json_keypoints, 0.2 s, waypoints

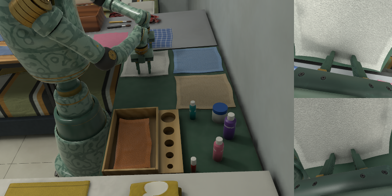R 387 55 776, 1 1 -100, 99 -16 1, 45. L 417 251 776, -1 0 -100, -99 16 1, 45. Base. Camera 355 -1112 1537, 2 78 -63, 99 -11 -10
{"right": {"points": [385.8, 53.6, 895.8, 354.8, 59.7, 775.6, 418.8, 49.5, 776.0]}, "left": {"points": [418.3, 251.0, 896.4, 384.7, 256.0, 776.8, 448.8, 245.5, 776.0]}, "base": [0.0, 0.0, 0.000]}

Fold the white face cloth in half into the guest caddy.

{"right": {"points": [386.3, 53.5, 893.4, 360.1, 59.0, 773.3, 414.1, 50.3, 773.5]}, "left": {"points": [418.9, 251.2, 895.0, 389.9, 255.3, 775.4, 444.2, 246.4, 774.6]}, "base": [0.0, -0.1, 0.000]}
